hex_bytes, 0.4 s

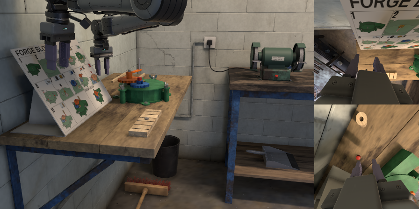R -261 271 1442, 0 100 1, 82 0 57, 33. L -298 147 913, -11 99 5, 40 0 92, 44. Base. Camera 1217, 0 29 96, 100 0 0

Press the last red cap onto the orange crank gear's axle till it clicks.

802803801800800800A6B80080080080080080087B8FAA4579F
